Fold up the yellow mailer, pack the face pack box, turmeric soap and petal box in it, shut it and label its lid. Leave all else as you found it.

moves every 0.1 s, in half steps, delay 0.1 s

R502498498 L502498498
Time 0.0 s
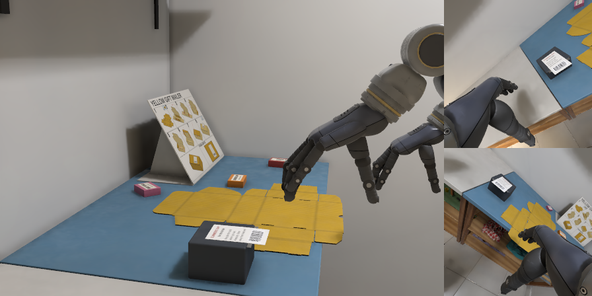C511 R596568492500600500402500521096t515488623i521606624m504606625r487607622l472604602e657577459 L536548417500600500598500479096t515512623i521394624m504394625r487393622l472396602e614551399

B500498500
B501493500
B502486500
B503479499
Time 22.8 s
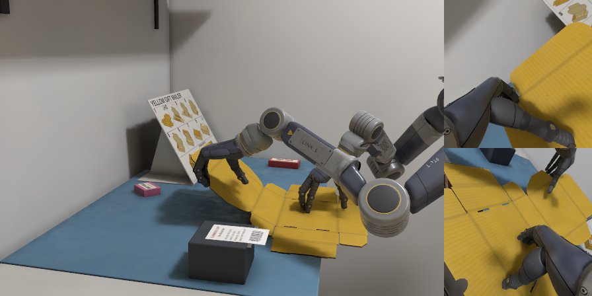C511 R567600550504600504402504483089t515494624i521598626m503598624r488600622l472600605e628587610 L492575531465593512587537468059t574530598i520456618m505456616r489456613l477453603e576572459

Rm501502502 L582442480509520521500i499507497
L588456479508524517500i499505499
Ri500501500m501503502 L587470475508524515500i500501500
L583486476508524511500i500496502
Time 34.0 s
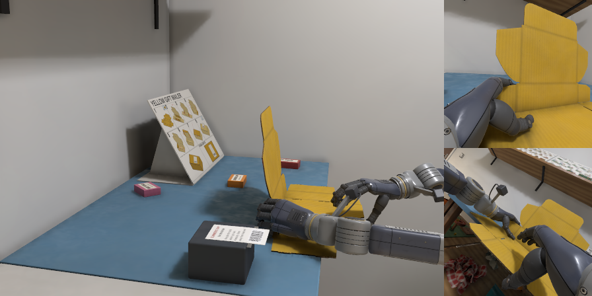C511 R579599531435575483428433481092t515492624i521599626m504600625r488600622l472600605e691603588 L533599524486552584586549484055t527482623i523408625m504416625r488416622l473417609e633596448

R486466504500502500500 L505532507
R485454506500504500500t499506501
R480446505501506496500t499508502
R469446507503508492500t499510503
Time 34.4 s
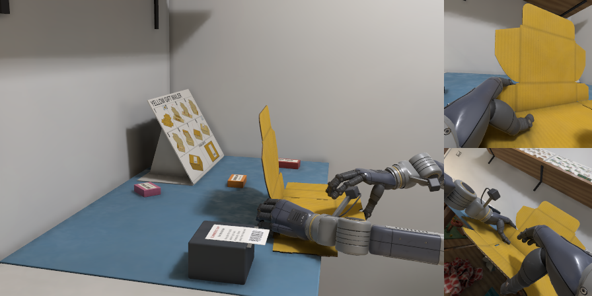C511 R576590532437576486426435483096t515487622i521599626m504600625r488600622l472600605e682601591 L533599524485552584586549485054t529481623i523408625m504416625r488416622l473417609e633596448

R455448510502508488500t500512503
R445458514503510490500t500514503
R439472515501512494500t500514503 L505532509
R438486517498510502500
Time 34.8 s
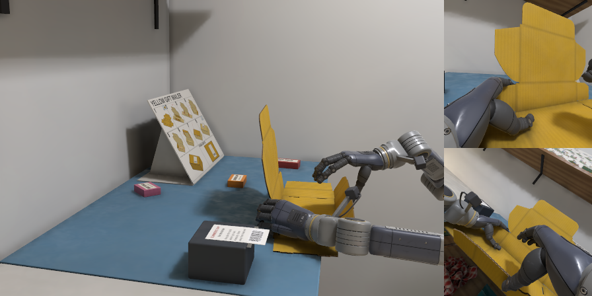C511 R566582535442581491420441488093t514491624i521599626m504600625r488600622l472600605e662593595 L533600524485552584586549485055t529481623i523408625m504416625r488416622l473417609e634596448

R436498519499508510500t501512502e476486499
R442514520498506516500t501513502e499502496
R454528517497504521500t501513502e523518489 L505534507
R467538513499502520500 L507534507
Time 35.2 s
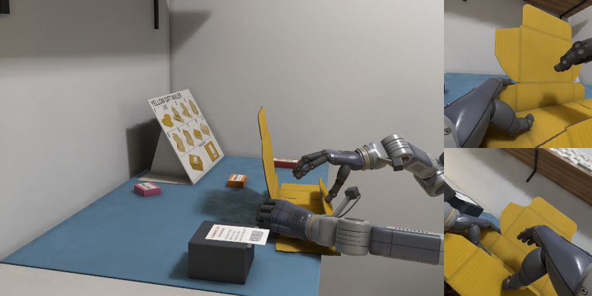C511 R554584538434575492426433492088t515496624i521599626m504600625r488600622l472600605e661593594 L533600524485552584586550485055t528481623i523407625m504416625r488416622l473417609e633596449

R479544509499500518500t501509502
R479554509500500512500
R477560511499502510500
Rt505503501 L499538510
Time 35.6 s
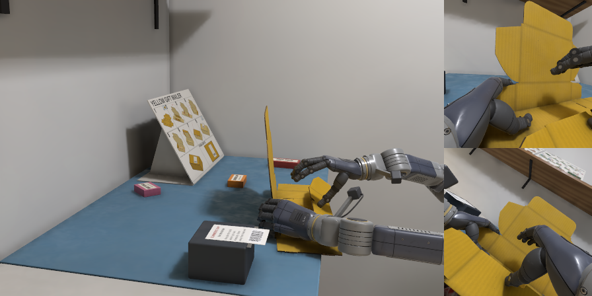C511 R555586538428569491432427491081t511503626i521599626m504600625r488600622l472600605e666596591 L534599524484552584585550485052t525478623i523407625m504416625r488416622l473417609e634596449

R470540514498504502500t507499500 L497540510
R473502512499504494500t508494500 L495542511
R485464506500502486500t508491499
R506430501499494482500t506492499e445450540
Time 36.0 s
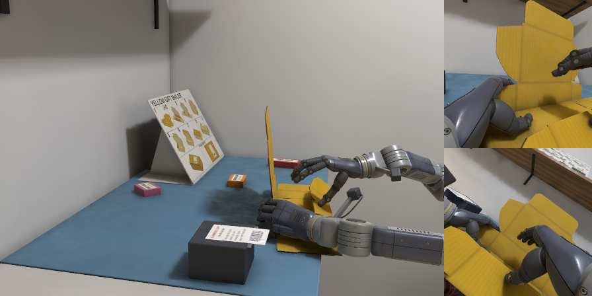C511 R554583538435575493425434492085t517499626i521599626m504600625r488600622l472600605e660592594 L533600523485552584586549485055t529481623i523407625m504416625r488416622l473417609e633596449

R529420504503488479500t503495499e445436550 L508538511
R537440521505484475500t500497499 L510534513
R540464537506482471500t497499500
R540482555508478471500t496500500 L508534511
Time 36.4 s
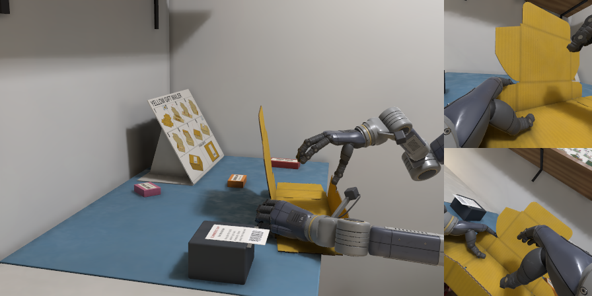C511 R562570542451587489415450481090t519494624i521599626m504600625r488600622l472600605e651579606 L533600523485552584586549485055t529481623i523407625m504416625r488416622l473417609e633596448

R538492571508478471500 L508534511
R529500589508478475500t498500500
R516506599507476479500
R503514605506476483500
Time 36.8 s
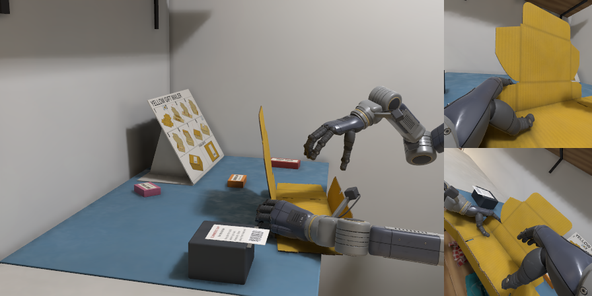C511 R569570560470595488413468463090t515494625i521599626m504600625r488600622l472600605e658572618 L533600523485552584586549485055t529481623i523407625m504416625r488416622l473417609e633596448

R493520606504478487500e533480534
R485524605505480491500e524482525
R480528604503480493500e512486516
R478532602503480495500
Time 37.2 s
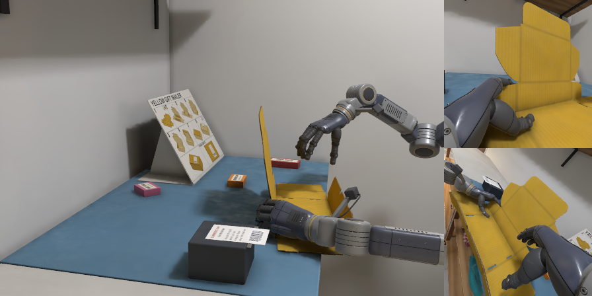C511 R567575584480597487418476448090t515494625i521599626m504600625r488600622l472600605e663568624 L533600523485552584586549485055t529481623i523407625m504416625r488416622l473417609e633596449

R476534600504482497500
R471536593504484497500
R466540586504486497500
R459544564502490498500
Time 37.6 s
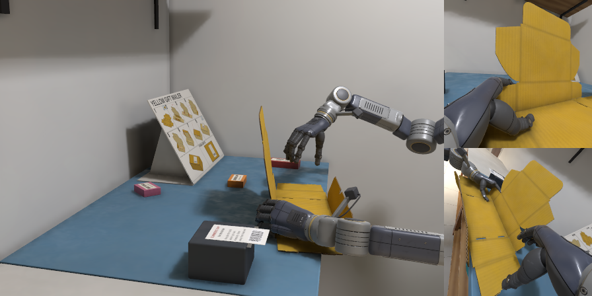C511 R561583605483598486425478438090t515494625i521599626m504600625r488600622l472600605e659564624 L533600523485552584586549485055t529481623i523407625m504416625r488416622l473417609e633596448

R456548543502494500500
R454548517
R455544494502500500500
R468530476
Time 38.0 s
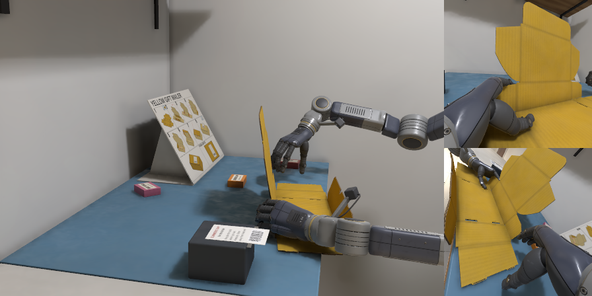C511 R551593609485598486427479435090t515494625i521599626m504600625r488600622l472600605e649561619 L533600523485552584586549485055t529481623i523407625m504416625r488416622l473417609e633596448

R483512466e495502493
R500504470
R513502478
R531504475
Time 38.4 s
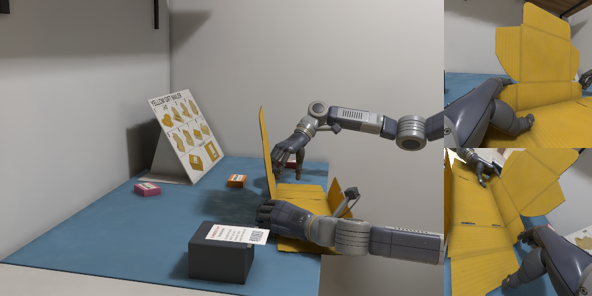C511 R551594604484598486426479436089t515494625i521599626m503597625r488600622l472600605e650563619 L533600523485552584586549485055t529481623i523407625m504416625r488416622l473417609e633595449

R546504467501502496500
R550506451507510491500m502504500
R543506435510516486500m503505500
R535500434508522487500m502503500
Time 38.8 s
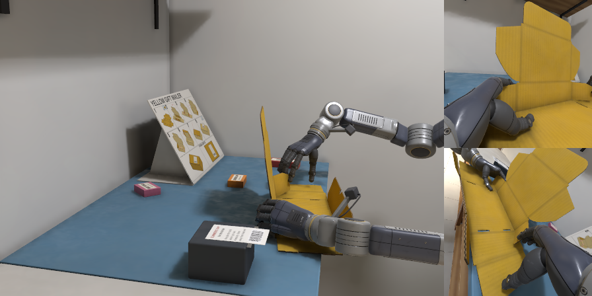C511 R561594595487599492420485442090t515494625i522599626m503599625r488600622l472600605e660570621 L533600523485552584586549485055t529481623i523407625m504416625r488416622l473417609e633595449

R527498436505526491500i499500500e517510504 L508534511
R511500438500528498500m502502500e510512499
R497502438497530505500i498498500
R492504441495532509500i497498500m503502500
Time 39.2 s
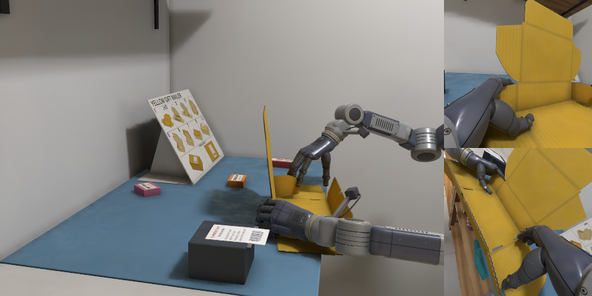C511 R564593581487599495409486461091t515494625i523601625m503599625r488600622l472600605e662573620 L533600523485552584586549485054t529481623i523408625m504416625r488416622l473417609e633596448

R488502445496532513500i497497500
R483500454496532513500i496497500
R479502463497534510500m505503500
R475502469499534510500i495498501
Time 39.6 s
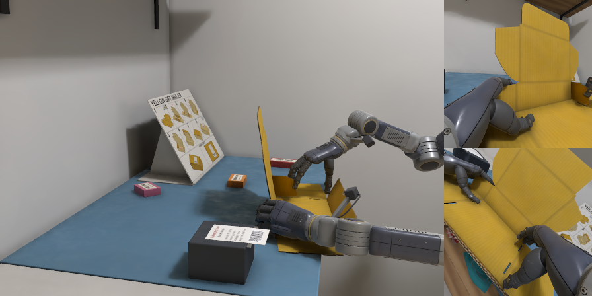C511 R561594572477597496404477486089t512494624i523599625m502598626r488600622l472600605e661579614 L533600523485552584586549485056t529482623i523406624m504416625r488416622l473417609e633596449

R476502473499534510500t504500500
R479500479501532508500i495498500m505505499
R482498484501526506500i495498500m505506499
R489496493m506506499
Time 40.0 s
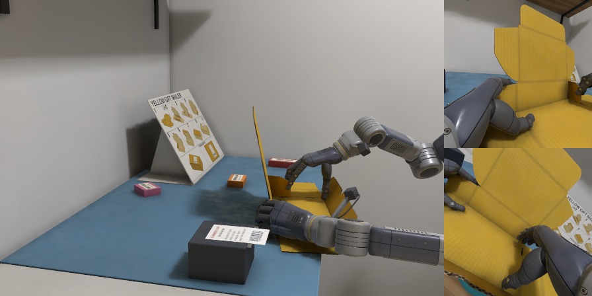C511 R557594567471596503405471509088t516495624i522598626m503597626r488600622l472600605e655582606 L532600523485552584586549486055t530481623i522406624m504416625r488416622l473417609e634596449

R499490504500498498500t499500500i495500500m506507499e493486509
R508472517501482490500
R518454528500472484500
R529444530499468482500m506507499
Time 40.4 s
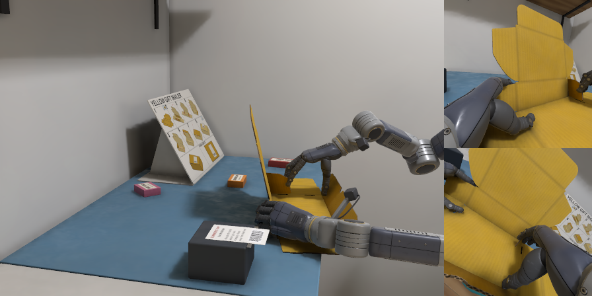C511 R559589569478598500402478500089t515494624i520598626m504599625r488600622l472600605e654577611 L532600523484551585586549487056t531481623i522405624m504416625r488416622l473417609e634596449

R536446527502468484500i496500499
R527470516503480490500i501501500m501499500 L510534511
R507490507i502502500m498496501
R498500502500498498500m498495501
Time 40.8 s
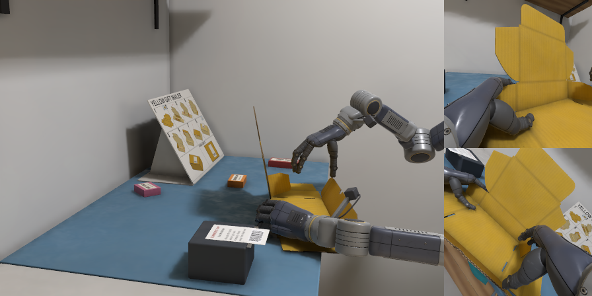C511 R564581573486599498402486485091t515494624i519598626m507604625r488600622l472600605e654571616 L533600523485552584586549485055t529481623i523406624m504416625r488416622l473417609e634596449

R498502500i502501500
Rm498498500
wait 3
R498502498
hold
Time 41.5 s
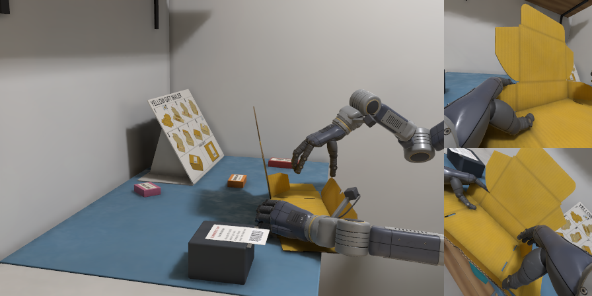C511 R564581573486599498402486485090t515494624i521599626m504600625r488600622l472600605e654571616 L533600523485552584586549485055t529481623i523406624m504416625r488416622l473417609e634596449

hold
hold
R518482510501490492500
R533466518502480486500
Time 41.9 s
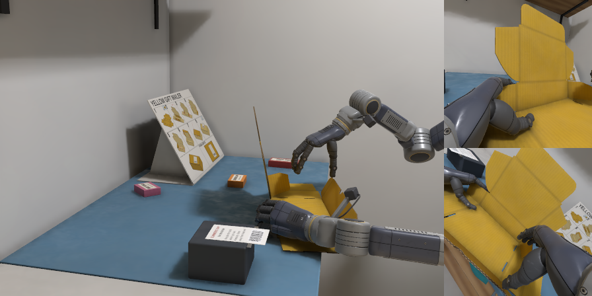C511 R566580573489599498402489482090t515494624i521599626m504600625r488600622l472600605e654570617 L533600523485552584586549485055t529481623i523406624m504416625r488416622l473417609e634596449

R524474515501486490500
R509492505
R500500500500498500500
R498500498
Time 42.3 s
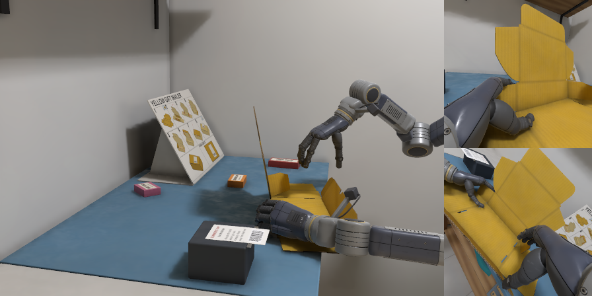C511 R569577575493600498403493475090t515494624i521599626m504600625r488600622l472600605e654567619 L533600523485552584586549485055t529481623i523406624m504416625r488416622l473417609e633596449

hold
R501500504
R516500530500492500500
R532498556500482500500e544504528
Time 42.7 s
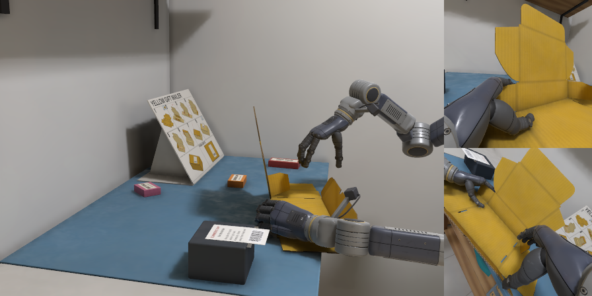C511 R571576578493600498404493472090t515494624i521599626m504600625r488600622l472600605e656568620 L533600523485552584586549485055t530481623i523406624m504416625r488416622l473417609e633596449

R545498574500476500500
R550498582500474498500
R554500565500474498500
R559506542500478500500
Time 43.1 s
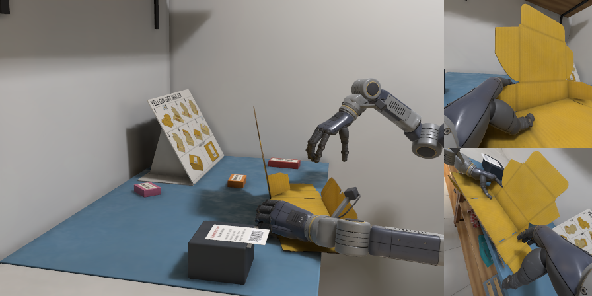C511 R582576594494600496411493455090t515494624i521599626m504600625r488600622l472600605e669570626 L533600523485552584586549485055t529481623i523406624m504416625r488416622l473417609e633596449

R558520522500484500500
R549538507502490498500
R530560500e542536484
R510572499e535538479
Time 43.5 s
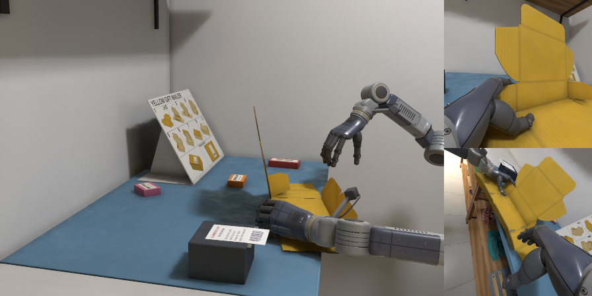C511 R593584597494600497415493447090t515494624i521599626m504600625r488600622l472600605e679577624 L533600523485552584586549485055t529481623i523406624m504416625r488416622l473417609e633596449

R498562500e521530479
R490544501e508518487
R474526502
R456518502i499503499m499506501
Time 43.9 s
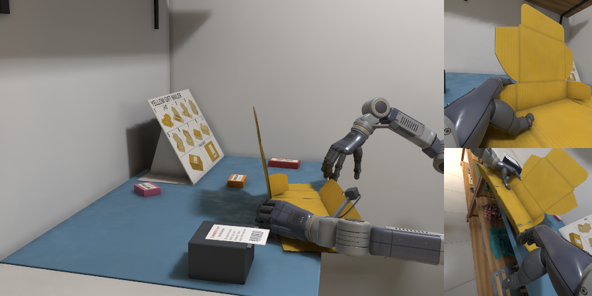C511 R591593598493600496415492448084t515494624i522595627m505593625r488600622l472600605e682581621 L533600523484552584586549486054t528480623i523406624m504416625r488416622l473417609e634596449

R442516492i499506498m499508501
R436520479i499509497m499511500 L507538517
R432528461i500513497m500517501
R430538445i500518496m501521501
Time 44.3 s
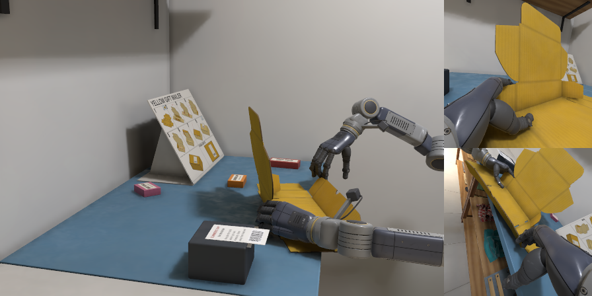C511 R581591597489599496415489449073t515494624i521585627m501581622r487600622l472600605e673578621 L533600522483551584586550488053t527479623i522407625m504416625r488416622l473417609e634596449

R436550432i500523496m502527502
R450566420500492484500i500524495m504530503 L504540526
R471554423i500506498m505524499r503493502e464496485
R488550415m505521498r507490503
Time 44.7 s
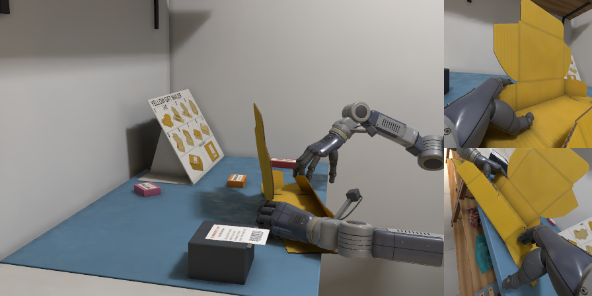C511 R571592589486599496413486453082t515494624i517591626m500593625r479610618l472599605e667578619 L533600522483550585586550488052t529479623i522407625m504416625r488416622l473417609e634596449

R499552407i503516497m506525498r509488503
R513552407i503520496m508530497r511485504
R521548418i504524496m510534496r511481505
R525544432i504526494m511536494r510477506
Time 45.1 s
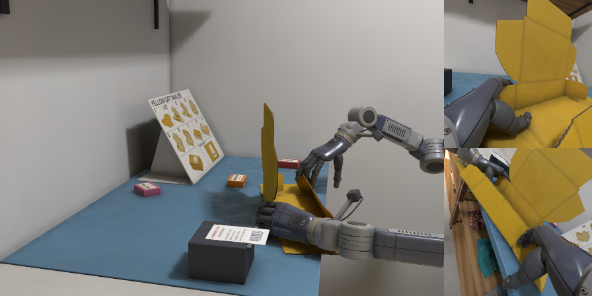C511 R574594580486599496412485454079t515494624i518591627m498586627r481615617l472599605e668581616 L532600521483550585586550488048t525476623i522409625m504416625r488416622l473417609e634596449

R520542441i505524494m513539493r510474506
R511536448i504520493m514540491r511471507l501500500
R502520473m509534490r512468507l502506497
R499502480502484484500i501512494m505532489r512468506
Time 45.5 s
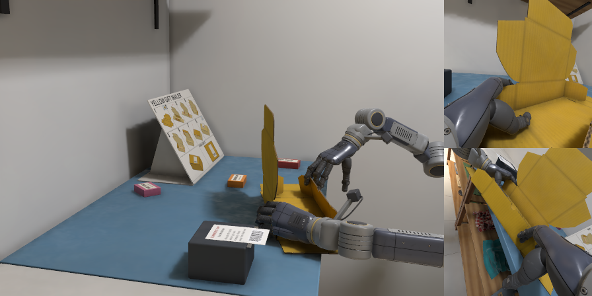C511 R578595576488599496413487452093t515495624i525606624m512599627r481611617l470593608e669582616 L532600521483551584586550488048t525476623i522409625m504416625r488416622l473417609e634596449

R495468493502484486500i499508495m501530489r512467505l503509496
R495432505503484490500i498506497m497529490l502512495e460442530
R496420517501488496500i497499500m494527490r511470503l501513494e466440531
R504426526500492502500i497490504m491526491r510470503l500513494
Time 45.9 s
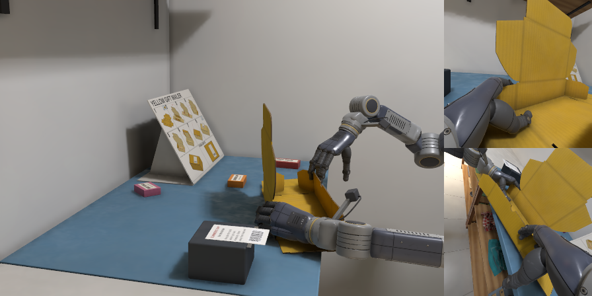C511 R579584578496600496417494444096t515495625i527613621m516603625r486605620l474593607e663573621 L532600521484551585586549487046t530473622i522409625m504416625r488416622l473417609e634596448

R512452543497494508500i497487505m489523491r509468502l499512494
R521478560492494513500m486522492r508466502l499513493 L512538516
R529498579485496520500i497494502m484519493l498512493
R537508590478498527500m483517494r505461502l498511493 L509534505
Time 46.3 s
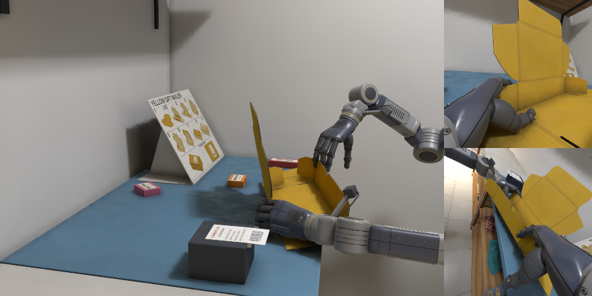C511 R584582587490599491424487436094t515495625i526600626m516608624r490611619l474598605e670575622 L533600525487552584587547485046t538474622i522411625m504416625r488416622l473417609e633595448

R539508589476502530500m481513495r505459502 L508528501
R535508574479502525500i498500500m481512496r504459501l497511494 L508522501t479516502i500504500m500501500l499497500
R518506544488504514500m481512496r505460502e536522487 Lt481519501m500500501r500499500l499499500
R506498525i498501500m480511497r505457502e520506497 L499522492t474519501l499499501
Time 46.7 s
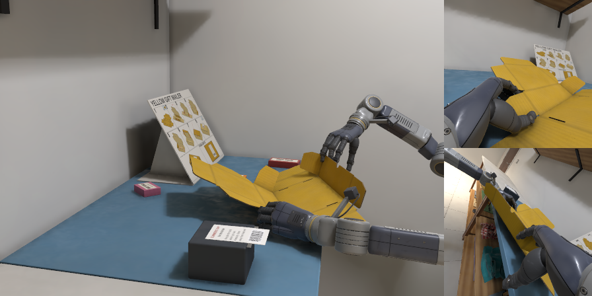C511 R590584599476595478432467434092t515495625i524598626m513605624r488611619l472601604e682584619 L534602526487552584587547484049t537480623i521416626m504416625r488416622l473414609e634596449

Ri498501500m480509497r505457502l498509495e512504498 L496524488t470520500m500499500l499499501
Ri498501499m479508497l498508495 L499526490t466521500l499498500
R500496516494512501500m479507497 Lt463522498l498498500
Rm478506498l499508495 L501526490t459523497l499500500
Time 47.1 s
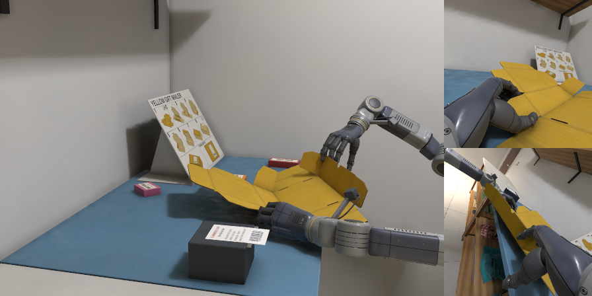C511 R590584599475594478432467434090t515495625i522597626m511604624r487611619l471600605e682583619 L534601526486551585587547486051t537482623i521417626m504416625r488415622l473412609e634596450

Rm478505498r506458502 Lt457524496i499499500l499500500
R501494518i499502500m478505498 Lt456525494l500502500
R500496516496510501500m479506497l500509495 Lt456527493
R503508510498506500500 Li500497499
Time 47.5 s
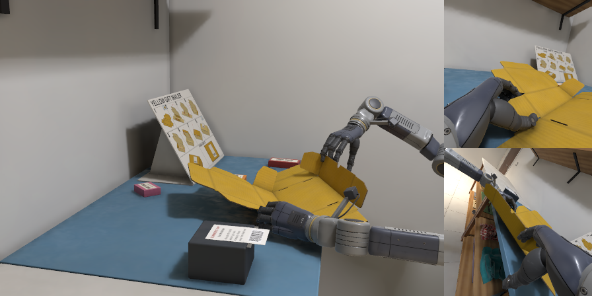C511 R590584599475594478432467434088t515495625i521600625m504597626r487611619l471600605e682584619 L534601526487551585587547486051t535484624i521418626m504417625r488415622l472413609e634596449

R507522503498504500500m482510496 Lt456525493m500498500
R508528499498504500500 Lt456523493
R508528499498504498500m485513496l502509494 Lt457521493i500495500m500497500
R504526501498504498500m485514496r508459501 Lt458519493
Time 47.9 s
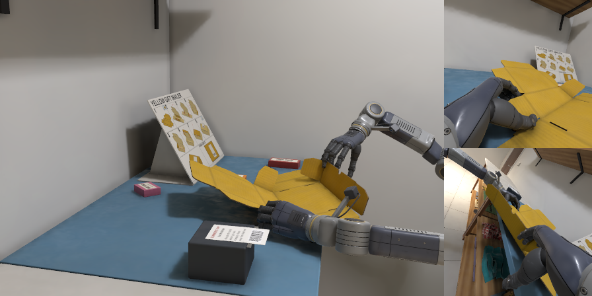C511 R591590599475594479433467433087t515495624i521600625m501595626r485609619l469600604e684587616 L534601526487550585587547486052t533484625i521417625m504416625r488415622l472413609e634596450

R503526504m485515496r509459501l503511493 Lt460518493
R505524503m486516496l505508496 Lt460516493
R505524503l506506497 Lt463516495i501496501
Rm487517495l507505497 Lt466516496
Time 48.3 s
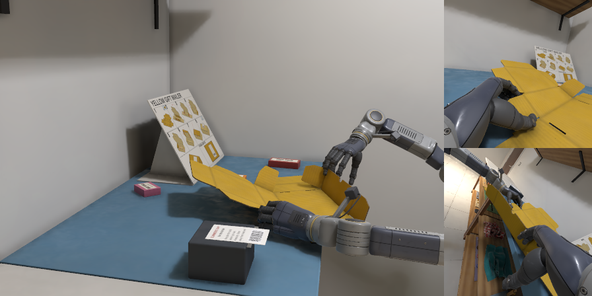C511 R592596599475594478434467433088t515494624i521600625m501596626r485609619l469600605e686590613 L534601526487550585587547486053t534483623i521416625m504414625r488415622l472413609e634596450

R499504504r509459501l507506496 Lt463515495m500501500
Rm487518495r510459501l507506496 Lt466517496i501496500
Rm488519495l506506496 Lt466517497
Rm488520494 Lt467517497
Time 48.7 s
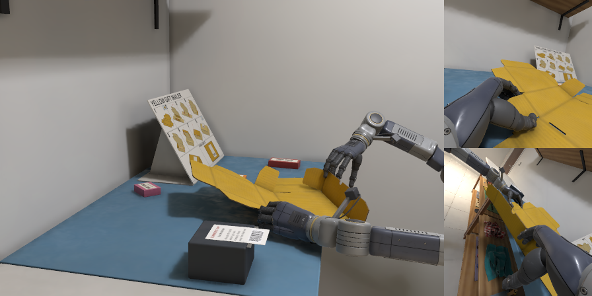C511 R592596599474594478434467433088t515494624i521599625m502596626r486609619l472599605e686590612 L534601526487551585587547486052t535483622i521416626m504415625r488415622l472413609e634596450

Rm489520494l505506497 Lt468517498
R500500502m489520494l505506497 Lt468517498
Rm489521494l506505497 Lt469517498
Rl507502498 L496526488
